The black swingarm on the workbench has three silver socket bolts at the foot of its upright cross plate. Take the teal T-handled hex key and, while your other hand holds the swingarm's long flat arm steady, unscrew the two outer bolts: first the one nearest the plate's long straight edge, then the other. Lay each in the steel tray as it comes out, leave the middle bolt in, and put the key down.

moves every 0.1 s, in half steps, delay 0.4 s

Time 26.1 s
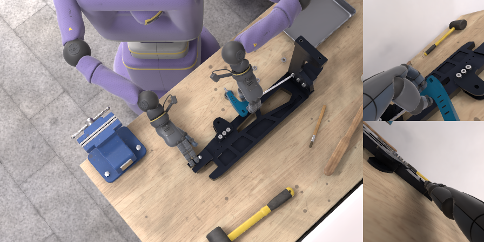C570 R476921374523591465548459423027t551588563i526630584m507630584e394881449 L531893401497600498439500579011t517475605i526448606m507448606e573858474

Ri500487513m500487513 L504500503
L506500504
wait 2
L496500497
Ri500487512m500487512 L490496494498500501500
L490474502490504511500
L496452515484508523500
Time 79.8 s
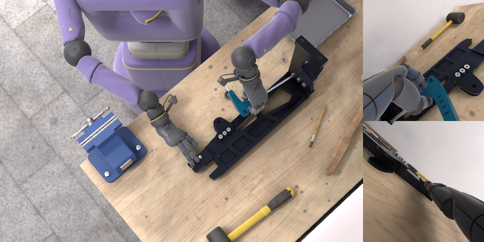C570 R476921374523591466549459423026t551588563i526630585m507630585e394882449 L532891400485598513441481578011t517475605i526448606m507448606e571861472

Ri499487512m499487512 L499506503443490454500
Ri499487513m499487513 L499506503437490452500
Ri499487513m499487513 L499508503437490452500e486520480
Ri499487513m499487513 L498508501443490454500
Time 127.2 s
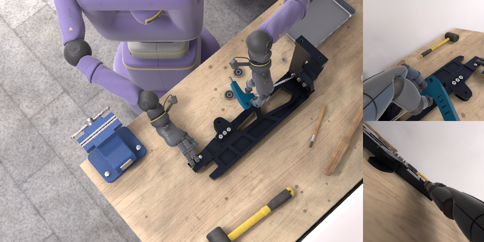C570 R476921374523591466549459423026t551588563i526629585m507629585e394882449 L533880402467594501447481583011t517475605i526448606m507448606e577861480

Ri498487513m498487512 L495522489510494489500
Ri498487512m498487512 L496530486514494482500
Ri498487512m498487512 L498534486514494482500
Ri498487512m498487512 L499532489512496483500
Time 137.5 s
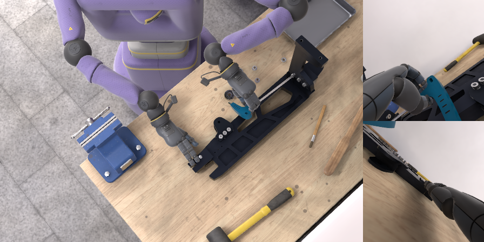C570 R476921374523591466549459423026t551588563i526630584m507630584e394882449 L533895399541576450447565555011t517475605i526448606m507448606e569867468

Ri498487513m498487513 L482482495526508527500t503463480
Ri498486513m498487513 L491470504536514543500
Ri498487513m498487513 L500462509544518555500
Ri498487513m498487512 L502460510548520559500
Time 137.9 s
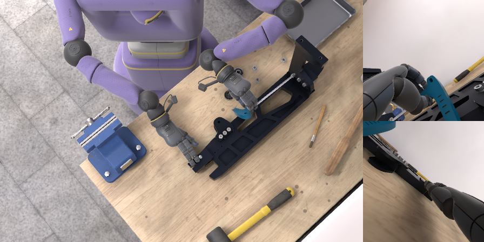C570 R476921374523591466549459423026t551588563i526630585m507630585e394882449 L531896397547568444451573548011t517475605i526448606m507448606e567868465

Ri498487513m498487513 L508458507550520563500e529474546
Ri498487513m498487513 L515458504550520563500
Ri498487513m498487513 L517462503545518556500
Ri498487512m498487512 L515474504533514542500
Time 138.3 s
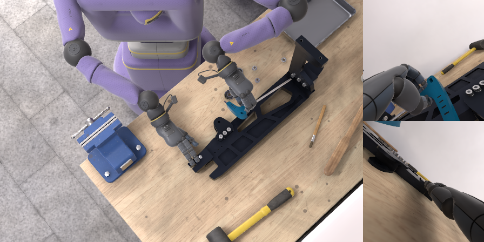C570 R476921374523591466549459423026t551588563i526630585m507630585e394882449 L529891399517591462439541568011t516475605i526448606m507448606e573863474

Ri498487512m498488512 L511484504518510525500
Ri498487512m498487512 L506492504507504510500
Ri498487512m498487512 L503496505
Ri498487512m498487512 L503496505
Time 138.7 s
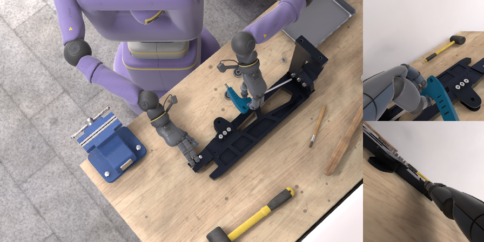C570 R476921374523591466549459423026t551588563i526630585m507630585e394882449 L531883400474596495443489582011t516475605i526448606m507448606e576860479

Ri498487512m498488512 L501494506
Ri498487512m498487512 L501492506
Ri498487512m498487512 L500490504
Ri498487513m498487512 L498490505
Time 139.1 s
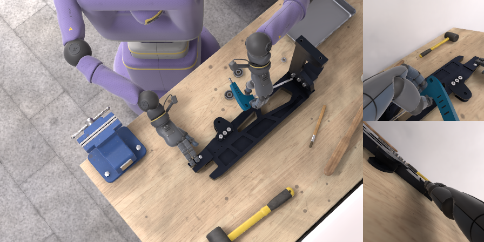C570 R476921374523591466549459423026t551588563i526630585m507629585e394882449 L533882401467594501447480582011t516475605i526448606m507448606e577860480

Ri498487513m498487513 L497492504502500499500
Ri498487513m498487513 L497500499505498496500
Ri498487513m498487513 L497510493507496492500
Ri498487513m498487513 L495524489512494488500
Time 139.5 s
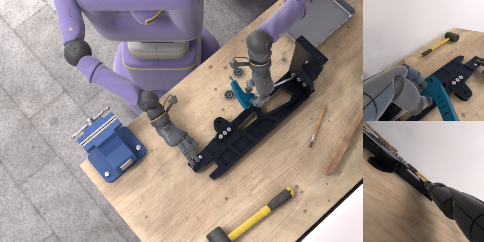C570 R476921374523591466549459423026t551588563i526629585m507629585e394882449 L533880402467594501447480582011t516475605i526448606m507448606e577860481

Ri498487513m498487513 L496532486512494483500
Ri498487513m498487512 L500534487514494482500
Ri498488512m498488512 L498532492512496483500
Ri498488512m498488512 L494528501508502485500
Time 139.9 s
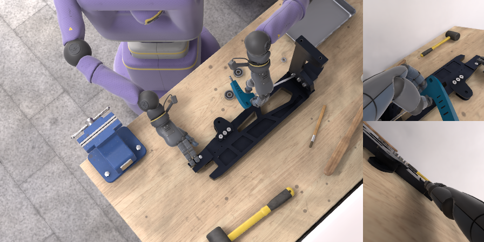C570 R476921374523591466549459423026t551588563i526630585m507630585e394882449 L533882401471596505444479580011t516475605i526448606m507448606e575860477

Ri498488512m498488512 L492520506503504488500t505464481
Ri498488512m498488511 L496508506
Ri498488511m498488511 L500502504501502497500
Ri498488511m498488511 L502498504
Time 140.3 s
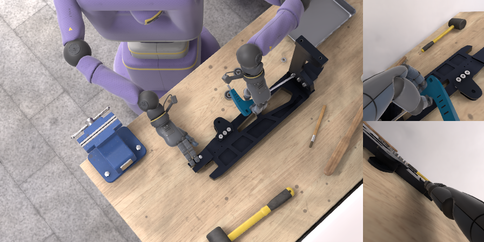C570 R476921374523591466549459423026t551588563i526630585m507630585e394882449 L532890399483598512440480578011t517475605i526448606m507448606e571860472

Ri498488512m498488512
Ri498487512m498488512
Ri498487513m498487513 L501498502
Ri498487513m498487513 L497498499
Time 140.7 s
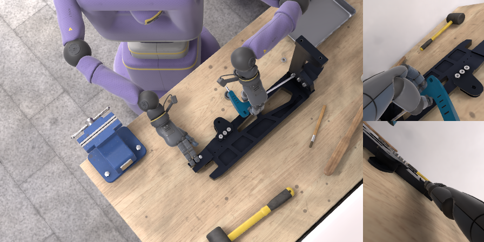C570 R476921374523591466549459423026t551588563i526630584m507630584e394882449 L532891399486598513441481578011t517475605i526448606m507448606e571860471

Ri498487513m498487513 L491498495
Ri498487513m498487513 L482496495499502503500
Ri498487513m498487512 L475494499497508504500
Ri498487513m498487512 L471490509496512506500
Ri498487513m498487512 L473490513496514506500
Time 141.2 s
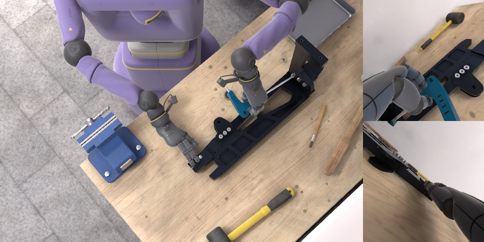C570 R476921374523591466549459423026t551588563i526630584m507630584e394882449 L531891399486598513441481578011t517475605i526448606m507448606e570860471

Ri498487513m498487512 L479492512498512505500
Ri498487512m498487512 L486494507500508504500
Ri498487512m498487512 L493494503499504503500
Ri498487512m498487512 L496496502
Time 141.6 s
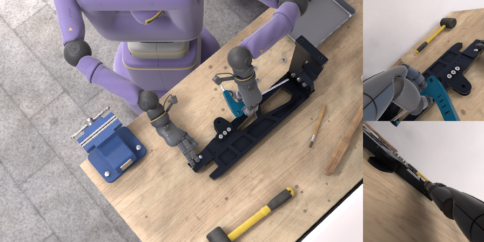C570 R476921374523591466549459423026t551588563i526630585m507630585e394882449 L525890400483598512449481584011t517475605i526448606m507448606e570860471

Ri498487513m498487512
Ri498487513m498487513
Ri498487513m498487513 L509490500497498504500
Ri498487513m498487513 L527474501491492513500
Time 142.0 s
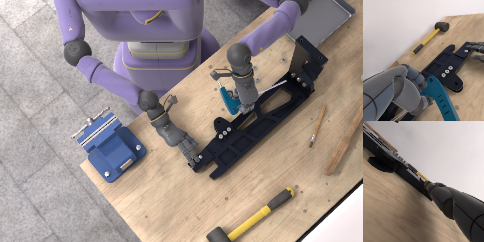C570 R476921374523591466549459423026t551588563i526630585m507630585e394882449 L524889401482598512451480585011t517475605i526448606m507448606e571860471

Ri498487513m498487513 L539464503489488519500
Ri498487513m498487513 L539464503490488520500
Ri498487513m498487512 L529472501492492515500
Ri498487512m498488512 L514486502
Ri498488512m498488512 L504494505
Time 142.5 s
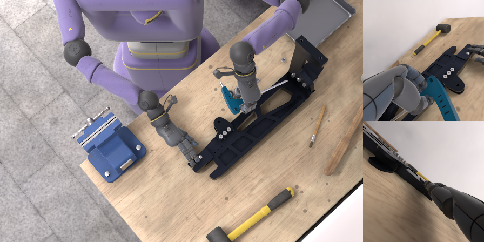C570 R476921374523591466549459423026t551588563i526630585m507630585e394882449 L528886401476597508449481584011t517475605i526448606m507448606e574861476

Ri498487512m498488512 L500496504500500500500
Ri498487512m498487512 L501494506
Ri498487512m498487512 L501492506
Ri498487512m498487512 L501488506
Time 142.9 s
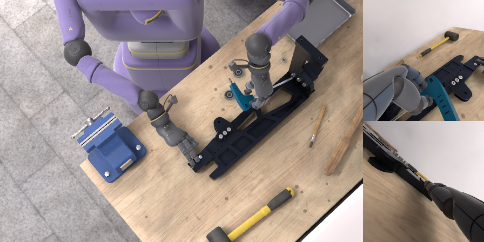C570 R476921374523591466549459423026t551588563i526630585m507630585e394882449 L533882401467594502447480582011t517475605i526448606m507448606e576861479

Ri498487512m498488512 L500488504
Ri498488512m498488512
Ri498488512m498488512 L496500497503498496500
Ri498487512m498488512 L495510494507496492500
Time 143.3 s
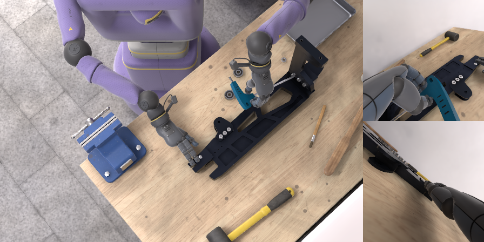C570 R476921374523591466549459423026t551588563i526630585m507630585e394882449 L533881402467594502447480582011t517475605i526448606m507448606e577861480

Ri498487513m498487512 L494522487511494486500
Ri498487513m498487513 L496530486512494483500
Ri498487513m498487512 L498534487512494483500
Ri498487513m498487512 L497532493512496483500
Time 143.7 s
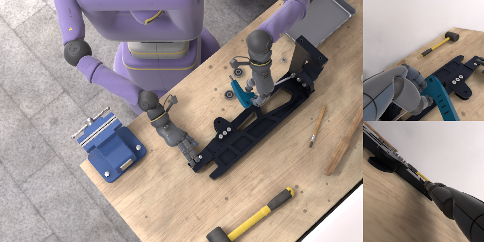C570 R476921374523591466549459423026t551588563i526630584m507630584e394882449 L533881402468595503446479582011t517475605i526448606m507448606e576861478

Ri498487513m498487512 L494530501508502485500e487498482
Ri498487513m498487512 L492520506506504488500e495496494
Ri498487513m498487512 L495506504501504493500
Ri498487513m498487512 L499500503
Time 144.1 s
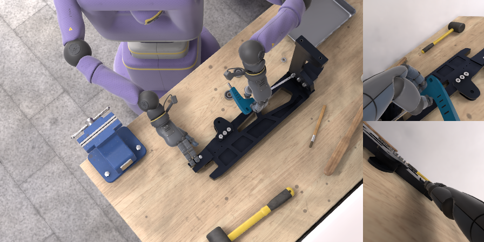C570 R476921374523591466549459423026t551588563i526630584m507630584e394882449 L533887399479597510440479578011t517475605i526448606m507448606e572861472

Ri498487513m498487512 L499498503500500500500
Ri498487513m498487512
Ri498487513m498487512
Ri498487513m498487512 L497502504495500494500
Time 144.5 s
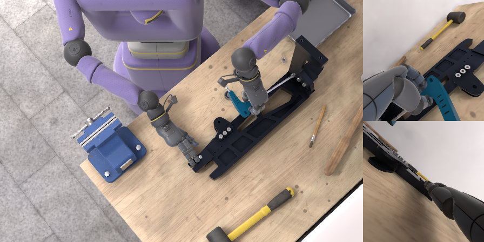C570 R476921374523591466549459423026t551588563i526630585m507630585e394882449 L532891399486598513441481578011t517475605i526448606m507448606e571860471

Ri498487513m498487512 L496510506485500483500
Ri498487513m498487512 L494512507469498473500
Ri498487513m498487512 L498510505453494462500
Ri498487513m498487512 L500508504443490454500
Ri498487513m498487512 L501508502437488450500
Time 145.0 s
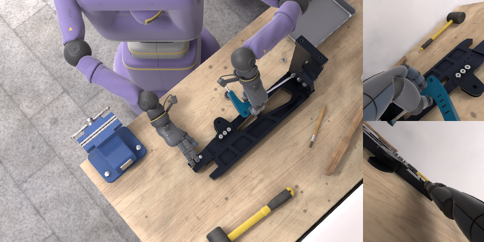C570 R476921374523591466549459423026t551588563i526630585m507630585e394882449 L532892400490599510440486578011t517475605i526448606m507448606e571861472

Ri498487513m498487513 L501508502437490452500
Ri498487513m498487513 L499506503441492455500e484522476
Ri498487513m498487513 L497506504451494461500
Ri498487513m498487513 L497504504464496471500
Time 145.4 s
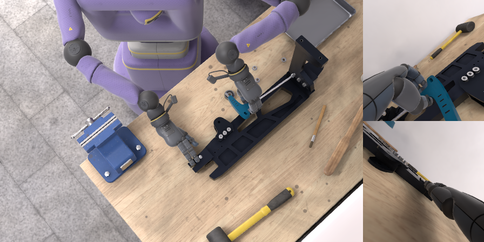C570 R476921374523591466549459423026t551588563i526630585m507630585e394882449 L533895399523593470439538570011t517475605i526448606m507448606e572864472

Ri498487512m498487512 L493502499481498483500
Ri498487512m498488512 L486500489498498496500
Ri498487512m498487512 L481492487515502513500
Ri498487512m498487512 L482482495527508529500
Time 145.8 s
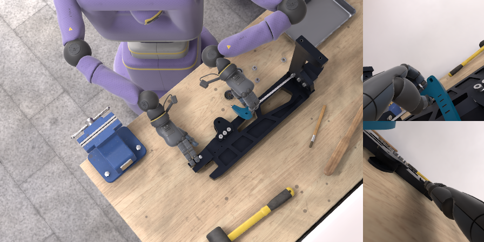C570 R476921374523591466549459423026t551588563i526630585m507630585e394882449 L533896399547567442452574546011t517475605i526448606m507448606e569869467

Ri498487512m498487512 L491470504536514543500
Ri498487512m498488512 L500462509545518554500e536468547
Ri498487513m498487512 L505458511549522561500e537470554
Ri498487513m498487513 L509456509550522563500e529476546
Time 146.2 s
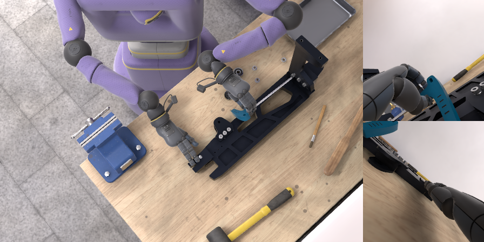C570 R476921374523591466549459423026t551588563i526630585m507630585e394882449 L530895397544571446449570550011t517475605i526448606m507448606e568868466

Ri498487513m498487513 L516458506550522563500
Ri498487513m498487513 L517464503544518555500
Ri498487512m498487512 L515476504532514540500
Ri498487513m498487512 L508486503517508523500
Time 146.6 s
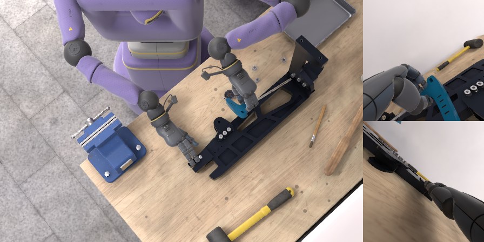C570 R476921374523591466549459423026t551588563i526630584m507630584e394882449 L530889399505596471438526574011t517475605i526448606m507448606e575862477

Ri498487512m498487512 L504492505507502510500
Ri498487512m498488512 L503496505
Ri498487512m498488512 L503496505
Ri498487512m498488512 L501494506
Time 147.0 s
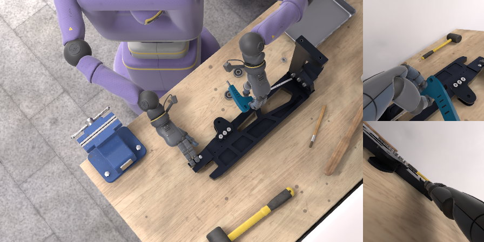C570 R476921374523591466549459423026t551588563i526630585m507630585e394882449 L532882400469595500446482583011t517475605i526448606m507448606e576861479

Ri498488512m498488512 L501492506
Ri498488512m498488512 L500490504
Ri498488512m498488512 L500490504
Ri498487513m498487512 L496494502501500497500
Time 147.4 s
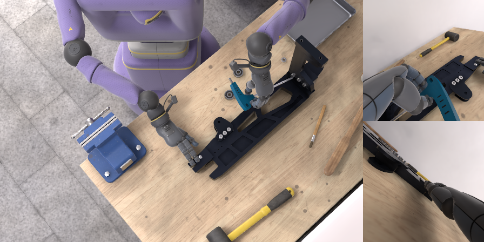C570 R476921374523591466549459423026t551588563i526629585m507629585e394882449 L533881401467594501447480582011t517475605i526448606m507448606e577861480

Ri498487513m498487513 L496500500503500496500
Ri498487513m498487513 L495512494507496492500
Ri498487513m498487513 L496524486511494486500
Ri498487513m498487512 L497532484514494482500
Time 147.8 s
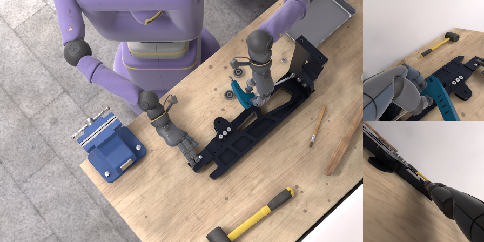C570 R476921374523591466549459423026t551588563i526630584m507630584e394882449 L533880402467594502447480582011t517475605i526448606m507448606e577861480

Ri498487513m498487512 L498534487514494482500
Ri498487513m498487512 L497530493510496484500
Ri498487512m498487512 L492528502508502485500
Ri498487512m498487512 L492520506506506488500
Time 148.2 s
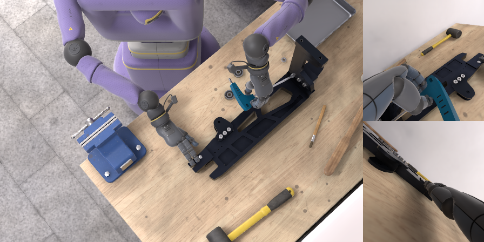C570 R476921374523591466549459423026t551588563i526630584m507630584e394882449 L533885400475597507442479579011t517475605i526448606m507448606e574860475

Ri498487512m498487512
Ri498487512m498488512
Ri498487512m498488512
Ri498487512m498488512
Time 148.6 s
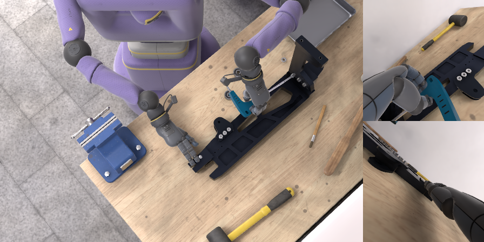C570 R476921374523591466549459423026t551588563i526630585m507630585e394882449 L532891399485598513440480578011t517475605i526448606m507448606e571861471

Ri498487512m498488512 L497502504492500493500
Ri498487512m498488512 L494510507482500482500
Ri498487512m498488512 L494514507468496471500e506502508
Ri498487512m498488512 L498510505452492461500
Ri498488512m498488512 L500504504441490455500
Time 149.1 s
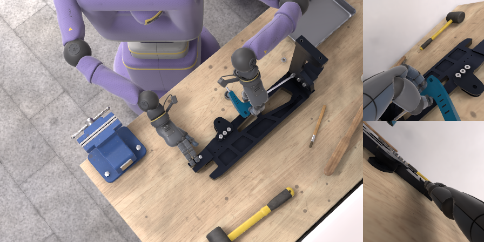C570 R476921374523591466549459423026t551588563i526630585m507630585e394882449 L532891399487598513441482578011t517475605i526448606m507448606e571861471

Ri498488512m498488512 L502506504437490452500
Ri498487513m498488512 L501508502437490452500
Ri498487513m498487513 L499508503443492454500
Ri498487513m498487513 L496506502452494461500e484520475
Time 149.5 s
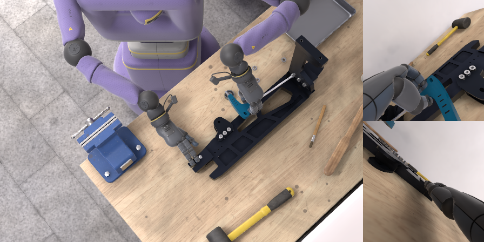C570 R476921374523591466549459423026t551588563i526630584m507630584e394882449 L532894399515597480438525574011t517475605i526448606m507448606e572863473

Ri498487513m498487513 L496504502464496471500
Ri498487513m498487513 L492500497482498484500
Ri498487513m498487513 L484498490502498499500
Ri498487513m498487513 L481490487516504515500
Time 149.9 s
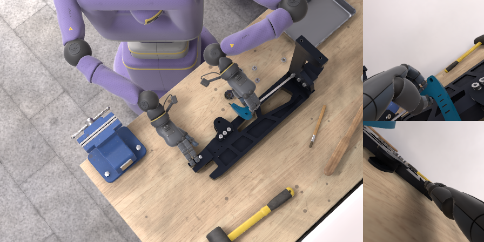C570 R476921374523591466549459423026t551588563i526630584m507630584e394882449 L533895399542575449448566553011t518475605i526448606m507448606e569868468

Ri498487512m498488512 L485480496528510531500
Ri498488512m498488512 L494470505537514545500
Ri498488512m498488512 L500462509545518554500e536468547
Ri498488512m498488512 L504458509549520561500e536468552
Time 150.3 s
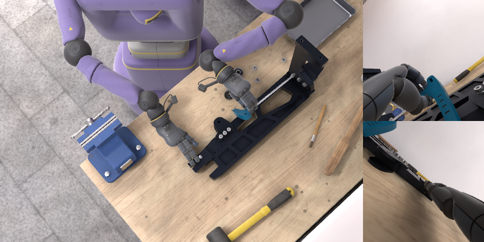C570 R476921374523591466549459423026t551588563i526630585m507630585e394882449 L531896397546569444451572548011t517475605i526448606m507448606e567869465

Ri498488512m498488512 L511458508551522565500
Ri498488512m498488512 L516460506551522565500
Ri498488512m498488512 L516466506543518553500
Ri498488512m498488511 L512474503529512537500
